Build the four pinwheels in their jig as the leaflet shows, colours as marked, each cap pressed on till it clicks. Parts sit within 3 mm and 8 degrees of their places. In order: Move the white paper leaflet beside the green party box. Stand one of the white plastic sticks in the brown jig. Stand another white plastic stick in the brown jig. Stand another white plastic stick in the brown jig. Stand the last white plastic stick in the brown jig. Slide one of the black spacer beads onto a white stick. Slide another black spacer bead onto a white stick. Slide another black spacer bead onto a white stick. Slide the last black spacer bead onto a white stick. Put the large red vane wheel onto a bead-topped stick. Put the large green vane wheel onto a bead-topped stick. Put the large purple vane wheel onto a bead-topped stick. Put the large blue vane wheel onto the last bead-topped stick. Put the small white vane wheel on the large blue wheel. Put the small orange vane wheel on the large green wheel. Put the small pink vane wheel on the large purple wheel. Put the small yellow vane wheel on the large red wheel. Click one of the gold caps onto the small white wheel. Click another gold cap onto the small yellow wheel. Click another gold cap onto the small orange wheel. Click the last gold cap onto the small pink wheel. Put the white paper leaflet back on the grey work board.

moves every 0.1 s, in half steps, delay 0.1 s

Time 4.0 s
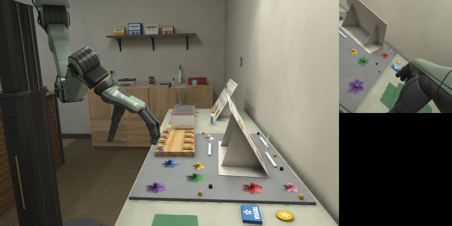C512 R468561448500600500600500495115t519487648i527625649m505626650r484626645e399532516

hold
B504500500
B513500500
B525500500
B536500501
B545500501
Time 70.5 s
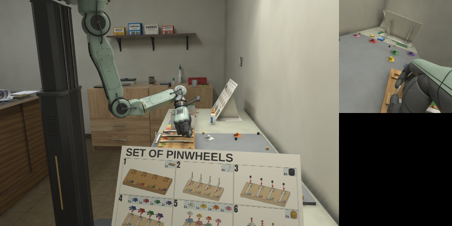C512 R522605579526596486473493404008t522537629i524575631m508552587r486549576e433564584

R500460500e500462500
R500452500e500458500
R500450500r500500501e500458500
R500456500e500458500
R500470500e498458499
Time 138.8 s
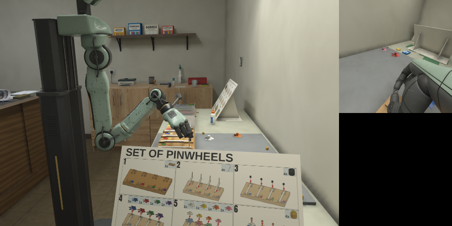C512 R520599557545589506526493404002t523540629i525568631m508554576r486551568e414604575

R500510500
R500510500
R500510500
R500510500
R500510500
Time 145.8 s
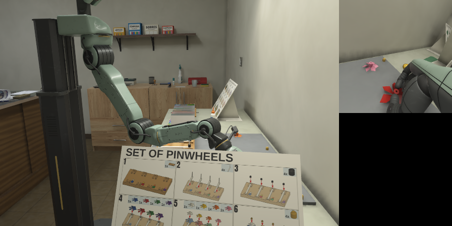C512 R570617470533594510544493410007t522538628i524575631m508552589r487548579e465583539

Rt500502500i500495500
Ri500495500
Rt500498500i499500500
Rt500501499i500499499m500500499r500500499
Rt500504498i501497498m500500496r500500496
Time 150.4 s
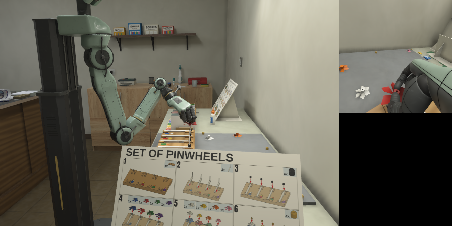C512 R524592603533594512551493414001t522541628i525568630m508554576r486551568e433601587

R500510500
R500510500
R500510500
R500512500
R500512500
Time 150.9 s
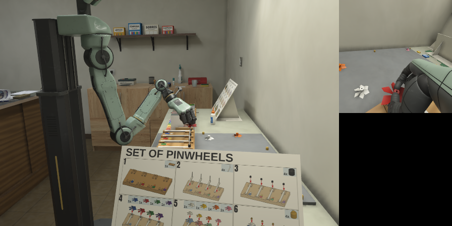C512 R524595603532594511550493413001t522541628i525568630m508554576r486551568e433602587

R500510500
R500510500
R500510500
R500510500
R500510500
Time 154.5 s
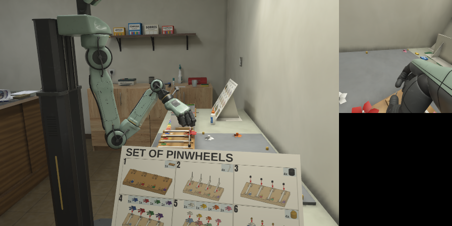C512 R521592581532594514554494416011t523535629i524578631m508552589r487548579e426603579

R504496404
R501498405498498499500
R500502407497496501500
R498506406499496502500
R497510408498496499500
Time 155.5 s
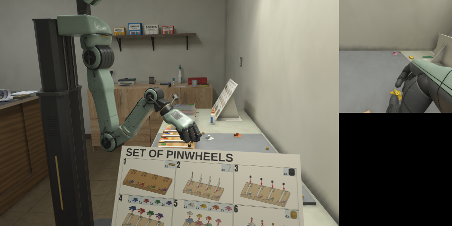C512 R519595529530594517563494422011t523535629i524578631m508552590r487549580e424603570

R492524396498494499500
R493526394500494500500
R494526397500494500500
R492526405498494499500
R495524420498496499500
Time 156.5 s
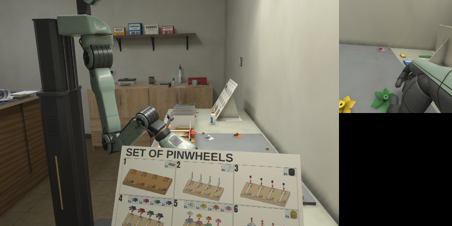C512 R517608489529593520570493429011t523535629i524578631m508552590r487549580e430600554

hold
hold
R502504501
R504510505
R508520511
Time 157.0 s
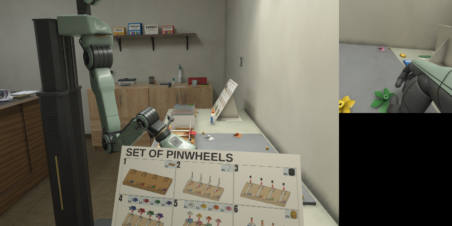C512 R517608489529594520570493429011t523535629i524578631m508552590r487549580e430601555

R510526512499498502500
R510528512
R510526510t500501500i500498500
R509522509i500499499
R505516507t500503499i500497499m500500498r500500498
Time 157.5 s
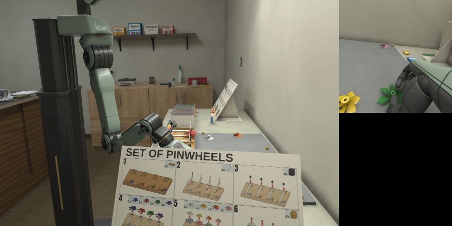C512 R520615492528594520571494430011t523535629i524577631m508552590r487549580e429601558

R503510504t499502500i500497500m500501500r500499500
R502506501t499504500i500496501m500500501
R502502501i500496500m500500501r500500501
Rt500503500i500495500
Ri501495500
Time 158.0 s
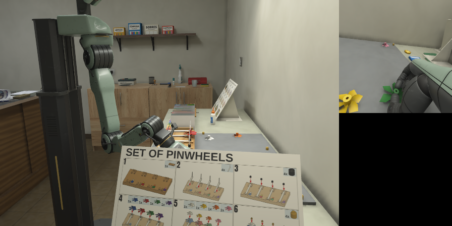C512 R521617493528594520571494429004t522539629i524573631m508552590r487548580e428602559

Rt500502500i500495500
Rt500499499i500499499
Rt500501498i500498498m500500499r500500499
Rt501504497i501496497m500500496r500500496
R500492500t501505498
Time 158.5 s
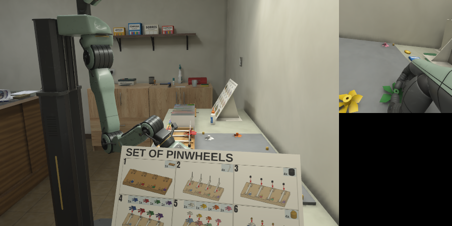C512 R521617493528594520571493429003t522539628i524570630m508552589r486548579e428602559

R499482502m500500496r500500496
R501468512t501505499i501495499m500500496r500500497
R502458526500502500500m500500496r500500497
R505454550500504500500i501495498m500500496r500500497
R506456574t501506498i501494497m500500496r500501497
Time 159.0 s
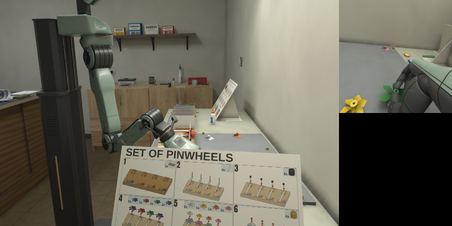C512 R521610497529594519570493429001t522540628i525569631m508552582r487549573e429601559

R507456588502504501500
R507454597502504501500t500506498m500500497r500501497
R509458602502504501500m500501497r500501497
R509460602500504500500
R508462604500504500500
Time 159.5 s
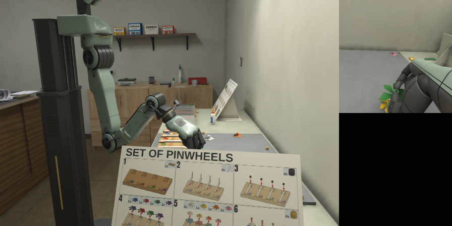C512 R523598522530594517566493425001t522541628i525568630m508553577r486550569e427603566

R508466604502504501500m500501499r500502499
R508470604
R506476603502502501500
R503484601502504501500
R499490599
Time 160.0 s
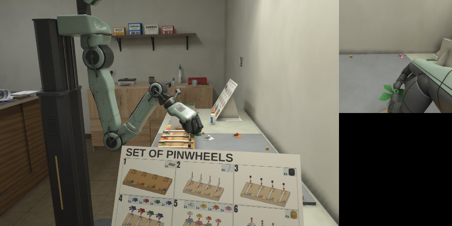C512 R524589550530594516563493423001t522541628i525568630m508554576r486552568e428603572

R498496597502502501500
R494500596503502499500
R492506587503502499500
R492508570
R493510546
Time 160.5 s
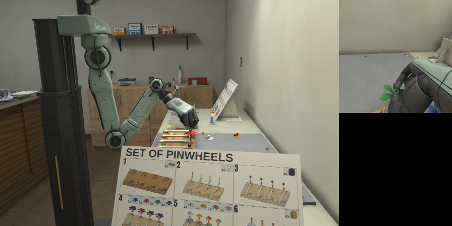C512 R523589575532594515560493420001t522541628i525568630m508554576r486552568e427603577

R497514523
R499512511
hold
R500500500
hold
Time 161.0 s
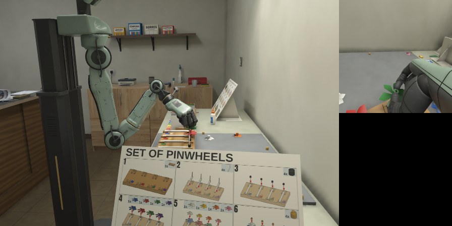C512 R522591580531594516561493421001t522541628i525568630m508554576r486552568e425603578

hold
R500502500500496500500
R501502498500488500500
R499502497500484500500
R499504497500482500500
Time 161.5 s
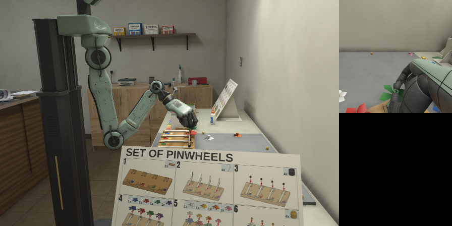C512 R522592580530594518565493424001t522541628i525568630m508554576r486552568e424603577

R498506499500486500500
R498508499
R500510500
R502512501
R500512500
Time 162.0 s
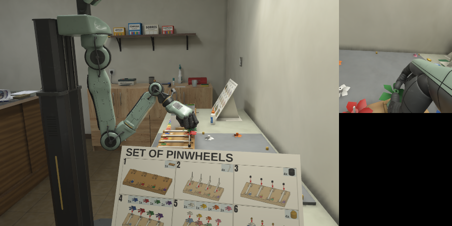C512 R522594580528594520571494430001t522541628i525568630m508554576r486552568e421604576

R498510499
R500510500
R500510500
R500510500
R500510500
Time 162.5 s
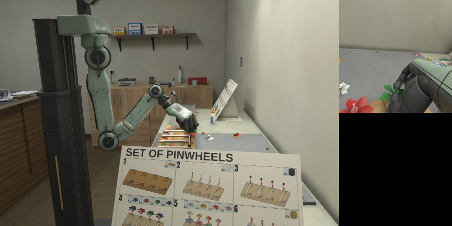C512 R522597580528594520571494430001t522541628i525568630m508554576r486552568e418604576

R500512500
R500512500
R500510500
R500510500
R500510500
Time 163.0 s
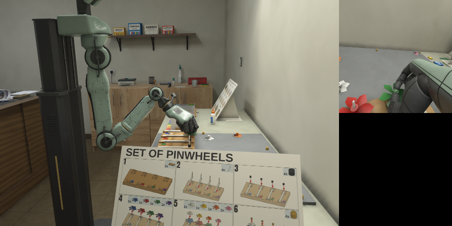C512 R522600580528594520571494430001t522541628i525568630m508554576r486552568e416604575

R500510500
R500510500
R500512500
R500512500
R500510500
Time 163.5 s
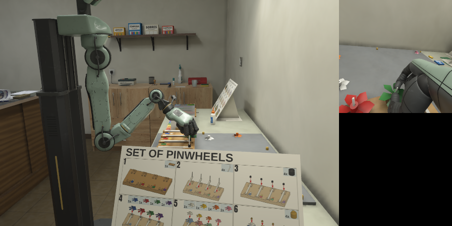C512 R522603580528594520571494430001t522541628i525568630m508554576r486552568e414604575

R500510500
R500510500
R500508500
hold
hold
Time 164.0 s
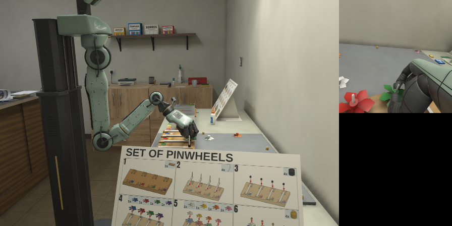C512 R522605580528594520571493430001t522541628i525568630m508554576r486552568e412604575

Rt501506498i500495498
Rt501503499i500497499
Rt500499500i501500500
Ri501500500
Ri500501500
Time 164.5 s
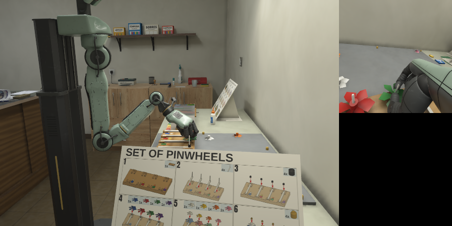C512 R522605580528594520571493430003t523540629i525569631m508554576r486552568e411604574

Rt500499499
R500498500t500498499i500502499
R500492500t500494500i499506499m500500501r500499501
R500482500t500493500i499509499m500499506r500498505
R496470495499502502500t500496501i499507500m500498509r500497508
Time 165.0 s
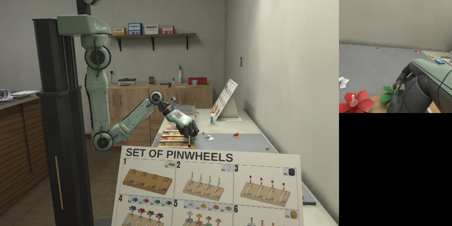C512 R522604580528594520571494430009t522536628i524573630m508554576r486552568e412604575

R492460489496504503500t500500501m500498509r500497508
R486462475494506506500i500500501m500500507r500499506
R485468456494508508500m500500505r500500504
R491474436495508509500r500500503
R502478420496506507500m500500502
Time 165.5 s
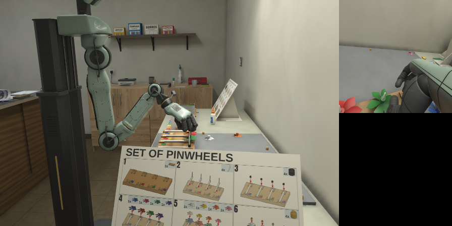C512 R519595572525596515567494426012t522534629i524578631m508552588r487549578e419604576

R504486407494502506500
R501492401495500504500
R487498402496498503500
R474504404
R465508409497498501500
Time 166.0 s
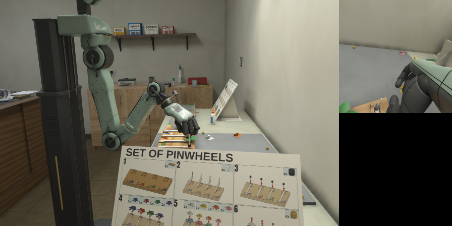C512 R517593546521597513567495426012t522534629i524578631m508552589r487548580e426603573

R460510413497498501500
R459512415497498501500
R458514414497498501500
R454514412497498501500
R453514409497498501500
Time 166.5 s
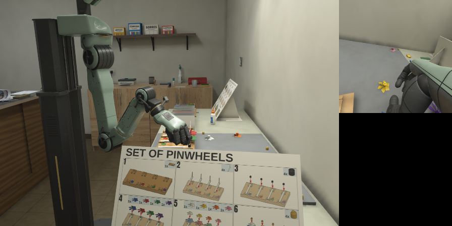C512 R506596522520597512570495428012t522534629i524578631m508552589r487548580e422604570

R454514407497496501500
R453514407
R451514406497498501500
R449516405497496501500
R449516405497496501500
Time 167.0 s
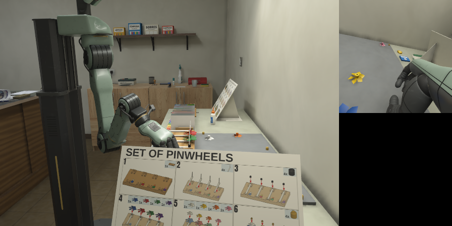C512 R493600496520597512572494431012t522534629i524578631m508552589r487548580e422603563

R452516411497498501500
R458516418497498501500
R465516434
R474516452497498501500
R486516472
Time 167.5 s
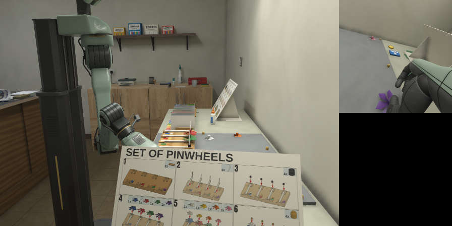C512 R481604474520597512574493433012t522534629i524578631m508552589r487548580e422601552

R495514488
R499508497
hold
hold
hold
R502506501
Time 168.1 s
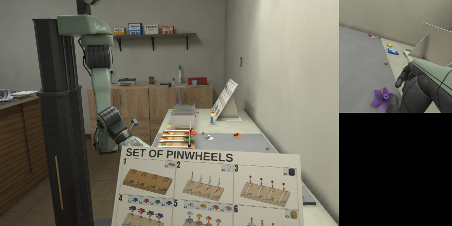C512 R480607472519598511575493434012t522534629i524578631m508552589r487548580e422601551

R503512504
R505522507
R507530508
R507530508
R507528508501500503500t500502500i500498500
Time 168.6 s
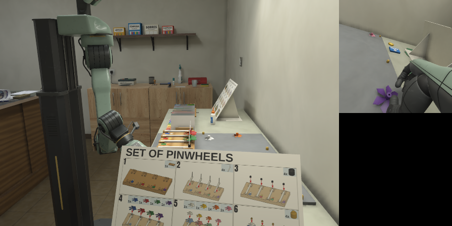C512 R481611473519598511575493434012t522534629i524578631m508552589r487548580e421601554

R508524506t500501499i500499499
R504518505500502500500t500503498i500497498m500500498r500500499
R503512504t500502500i500497500m500500501r500500501
R501506503t500504501i500496501m500500501
Rt500503501i500496501m500500501r500500501
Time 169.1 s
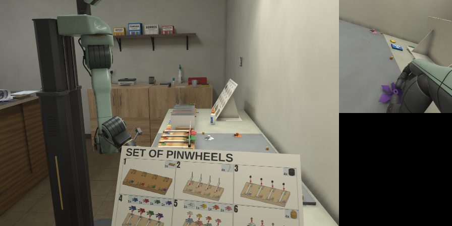C512 R482617474518598511574494433008t522537628i524575630m508552588r487548579e420602557

Rt500503500i501495500
R500500500i501495500
Rt500502500i501495500
Rt500499500i500499500
Rt500501498i500498498m500500499r500500498
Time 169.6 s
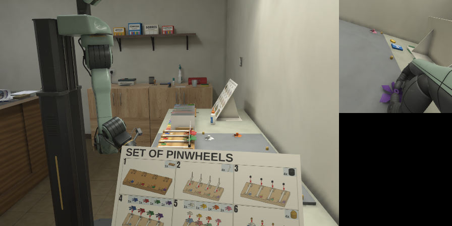C512 R482617474518598511574494433002t523540629i525569631m508552589r487548580e420602557

Rt500504497i500496497m500500496r500500496
R500492500
R501482503i501496498m500500496r500500496
R507468513t501506498i501495498m500500496r500500497
R514460525m500500496r500500497
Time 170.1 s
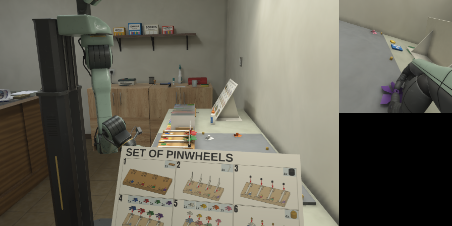C512 R482616475518598511574494433001t522540628i525568630m508552586r487548576e420602557

R526460545500502500500m500500496r500500497
R535462566500506500500m500500496r500501497
R543464584500506500500
R548466592500506500500m500500497r500501497
R549470594502506501500m500501497r500501497
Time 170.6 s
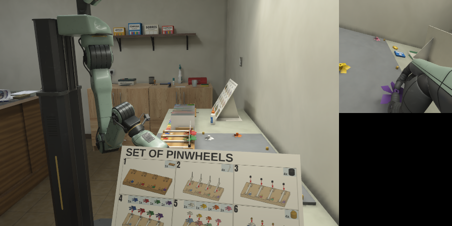C512 R490605489519598510572493431000t522541628i525568630m508553579r487549571e421603562

R549470594502506501500
R548472592501506498500
R548474589501504498500m500501499r500502499
R546476588502504501500
R545478585502506501500
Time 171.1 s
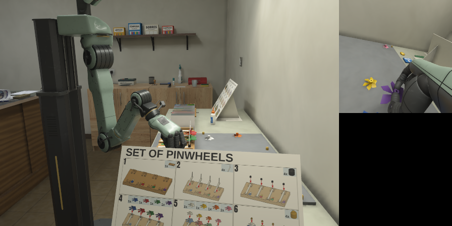C512 R504597515519598508567493426001t522541628i525568630m508554576r487551568e421603569

R543478584
R541476585501504498500
R538478586501506498500
R531482589503504499500
R525488588503502499500
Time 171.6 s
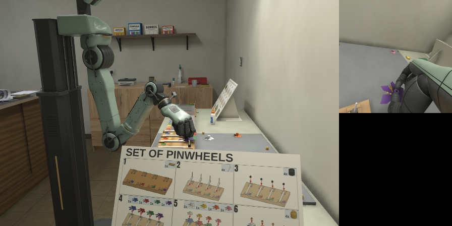C512 R515591538520598507563493422001t522541628i525568630m508554576r487552568e427603571

R516496576503502499500
R507504558
R503510533
R500512513500500500500
R500508504
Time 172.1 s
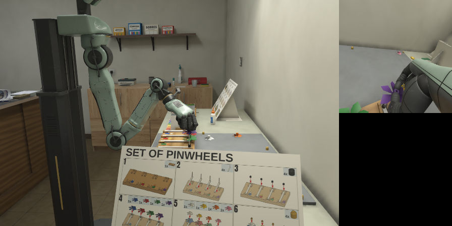C512 R519590556520598507561493421001t522541628i525568630m508554576r487552568e430603575

hold
hold
hold
R500500500502506501500
R502502501500512500500
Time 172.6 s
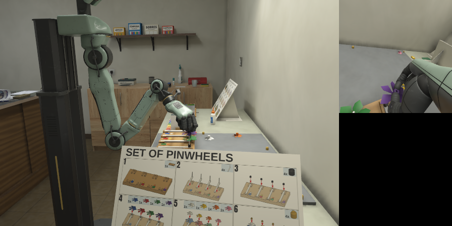C512 R519591557520598507560493421001t522541628i525568630m508554576r487552568e428603575

R502502501500516500500
R502504501500518500500
R502506501500514500500
R500510500
R500510500
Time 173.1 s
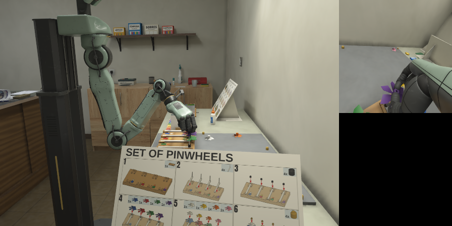C512 R519593557521598505549493413001t522541628i525568630m508554576r487552568e430603576

R500510500
R500510500
R500512500
R500512500
R500510500
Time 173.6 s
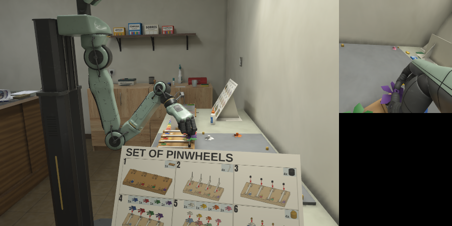C512 R519596557521598505549493413001t522541628i525568630m508554576r487552568e428603576

R500510500t502505499
R500510500
R500510500
R500510500
R500512500
